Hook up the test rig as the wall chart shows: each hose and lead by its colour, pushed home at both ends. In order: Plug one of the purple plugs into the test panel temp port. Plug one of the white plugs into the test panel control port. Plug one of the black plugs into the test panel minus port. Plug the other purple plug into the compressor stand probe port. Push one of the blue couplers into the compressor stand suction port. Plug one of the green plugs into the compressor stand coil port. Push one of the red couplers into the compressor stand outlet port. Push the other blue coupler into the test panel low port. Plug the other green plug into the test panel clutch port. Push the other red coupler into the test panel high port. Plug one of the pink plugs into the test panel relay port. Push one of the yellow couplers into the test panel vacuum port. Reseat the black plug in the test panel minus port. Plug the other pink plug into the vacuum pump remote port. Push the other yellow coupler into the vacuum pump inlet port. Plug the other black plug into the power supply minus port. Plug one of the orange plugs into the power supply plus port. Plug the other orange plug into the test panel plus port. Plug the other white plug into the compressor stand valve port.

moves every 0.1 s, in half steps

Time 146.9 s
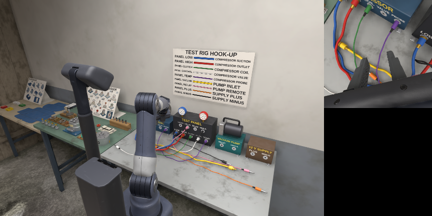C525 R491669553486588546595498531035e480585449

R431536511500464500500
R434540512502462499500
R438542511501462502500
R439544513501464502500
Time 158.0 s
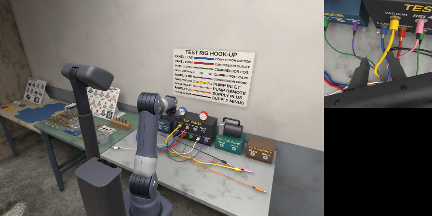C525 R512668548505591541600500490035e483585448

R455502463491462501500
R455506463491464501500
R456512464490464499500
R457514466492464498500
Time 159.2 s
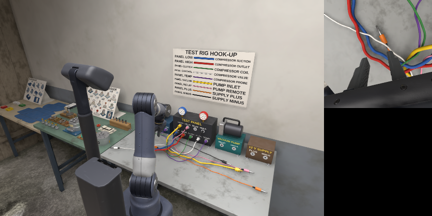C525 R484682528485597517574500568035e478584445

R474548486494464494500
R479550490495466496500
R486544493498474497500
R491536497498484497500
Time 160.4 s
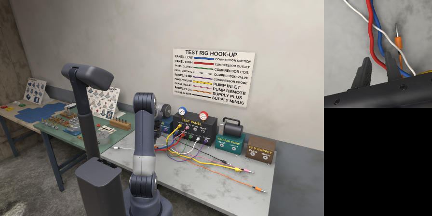C525 R480692525485599509552500585024e478586452

R537454462498500497500
R560456452497500495500
R576466449497500495500
R583476449497500495500
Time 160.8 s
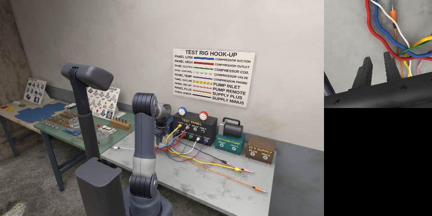C525 R490685516488599507552500585024e479583441

R589482450497500495500
R589488450496500493500
R588496453496500493500
R589500454496500493500
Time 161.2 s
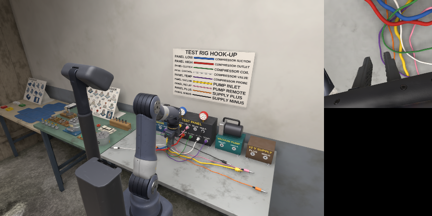C525 R509682506492600505553500585024e482582436

R592504455496500493500
R591508456497500495500
R592514455496500493500
R588520460496500493500
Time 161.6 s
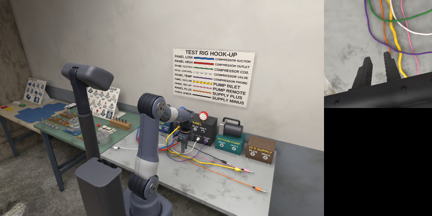C525 R531684495496600502553500585024e486583436

R588532463497500492500
R582542469497500492500
R556544480
R532540491498500497500
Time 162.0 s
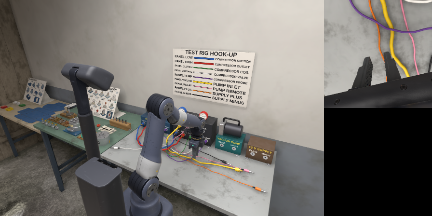C525 R545692489499600501553500585024e495585440

R512524497
hold
hold
hold
R500500500
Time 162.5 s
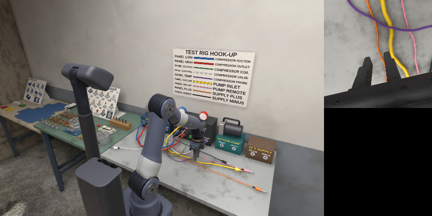C525 R547695489500600500553500585024e497586442

hold
R500500500
R500502500
hold
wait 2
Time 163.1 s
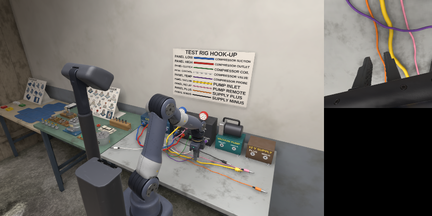C525 R547695489500600500553500585024e497586442

R499518498500500500492
R499538498
R500544500
R500538500
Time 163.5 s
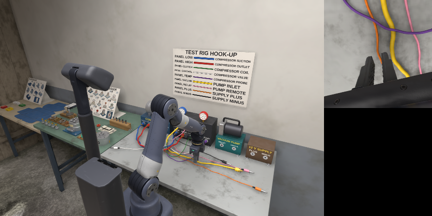C525 R547701489500600500553500585016e500588445

R499528498
R499520498
R500514500
R500508500
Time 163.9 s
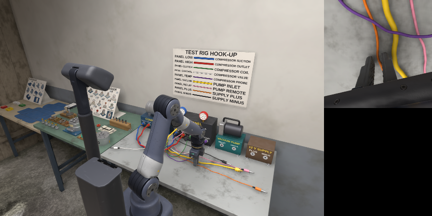C525 R547707489500600500553500585016e502589447

hold
hold
R500500500500500500484
hold
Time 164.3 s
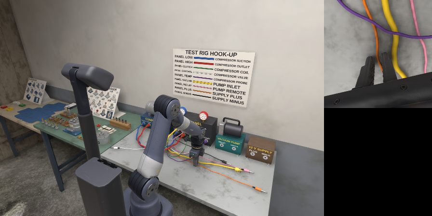C525 R547708489500600500553500585015e503590447

hold
hold
hold
hold
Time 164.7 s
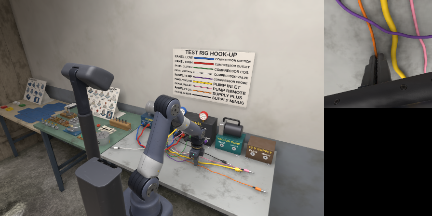C525 R547708489500600500553500585003e503590448

hold
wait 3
R500498496
hold
hold
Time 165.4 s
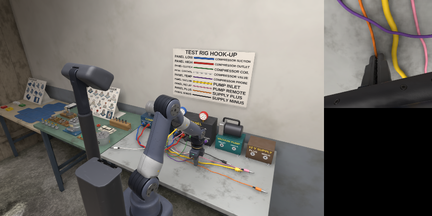C525 R547708489500600500553500585003e502589447

hold
R491492489500504500500
R479486478500510500500
R462488463500516500500
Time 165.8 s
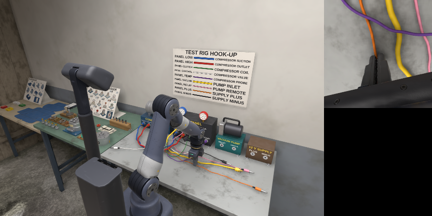C525 R546707488500600500554500584003e500588445

R447496451500520500500
R435498444500522500500
R432498442500524500500
R430500443500526500500
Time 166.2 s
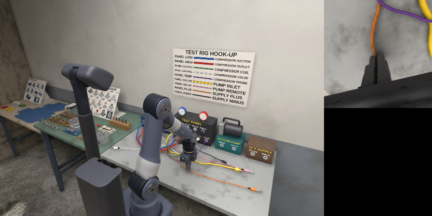C525 R532705476501600500568499573003e491583436

R427500442499526503500
R435500444499524503500
R447500444500520500500
R462500441500514500500
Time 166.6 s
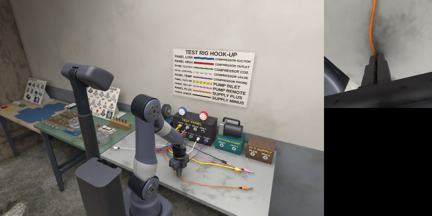C525 R519706465500600500579500561003e480581426

R475500440498510501500
R490500447498508501500
R498500456
R501500476
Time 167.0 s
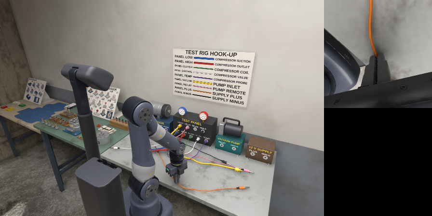C525 R514705452500600500584500555003e473580419

R501500490
hold
hold
hold
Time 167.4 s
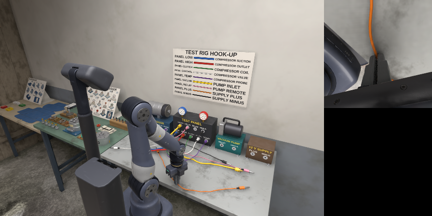C525 R514706451500600500584500555003e473580419

hold
R501500502
R503500501
R503500501
hold
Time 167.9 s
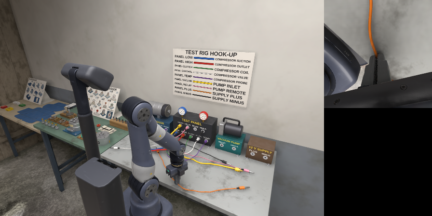C525 R515706451500600500584500555003e473580419

hold
R515500486500494500500
R533500469500488500500
R550500463500482500500
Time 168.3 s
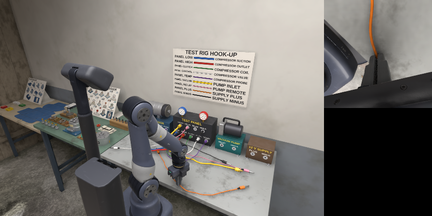C525 R518706448500600500581500558003e474580420

R563500464500476500500
R571500471499472498500
R573502477499472498500
R567506483499476498500
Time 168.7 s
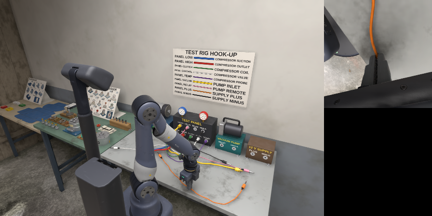C525 R532706442500600500569500573003e483581423

R556508488499480498500
R532506494499488498500
hold
R502498499500500500500
